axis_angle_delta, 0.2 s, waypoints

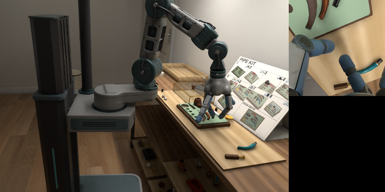R 508 -126 86, 13 -9 -99, 54 -83 15, 18, tips 0 -18 158, 124 0 138, 0 18 157, -124 0 138. Base. Camera 99 -904 474, 12 92 -37, 99 -10 6

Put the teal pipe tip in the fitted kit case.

position: 0.9 -4.3 0.1; rotation: 0.05 -0.60 -0.80 19.3; thumb: 0.0 -0.1 0.0; index: 0.0 0.0 0.0; middle: 0.0 0.0 0.0; ring: 0.0 0.0 0.0
base: 0.0 0.0 0.0
